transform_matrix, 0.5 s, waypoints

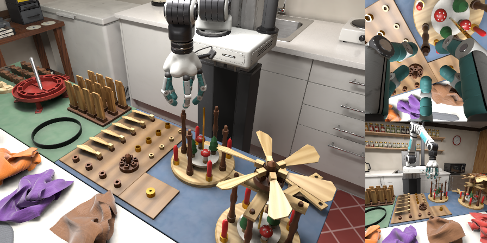R 531 170 1066, 0 0 -100, 98 20 0, 44, tips 0 -32 147, 33 -10 150, 17 23 146, -17 23 146, -33 -11 149. Base. Camera 1142 616 1509, -66 -49 -57, -58 81 -2
matrix: -0.205 0.979 0.002 0.531 0.979 0.205 0.004 0.170 0.004 0.003 -1.000 1.066; gripper: 0.044; thumb: 0.000 -0.032 0.147; index: 0.033 -0.010 0.150; middle: 0.017 0.023 0.146; ring: -0.017 0.023 0.146; little: -0.033 -0.011 0.149
base: 0.000 0.000 0.000

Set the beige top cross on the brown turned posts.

matrix: -0.205 0.979 0.002 0.532 0.979 0.205 0.004 0.170 0.004 0.003 -1.000 1.066; gripper: 0.049; index: 0.060 -0.020 0.152; middle: 0.019 0.026 0.147; ring: -0.019 0.027 0.147; little: -0.060 -0.020 0.152
